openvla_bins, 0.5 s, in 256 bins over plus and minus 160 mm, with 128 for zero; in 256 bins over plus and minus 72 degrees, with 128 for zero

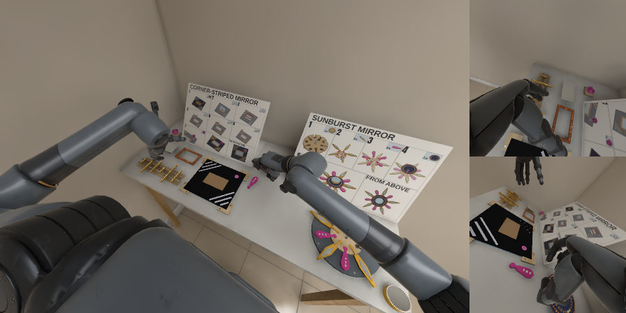R 118 64 664, -10 50 86, -65 -69 33, 19, tips 18 22 107, 26 71 109, 6 44 75, -13 40 67. L -255 -46 647, 32 1 95, 89 -35 -30, 96, tips 17 13 122, 29 -106 123, 6 -107 125, -18 -107 121. Base. Camera 612, 0 -67 -74

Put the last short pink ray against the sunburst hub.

111 148 167 110 130 133 50 128 128 128 128 128 128 128 128 128 128 128 128 128 128 128 128 128 128 255 128 128 128 128 128 128 128 128 128 128 128 128 128 128 128
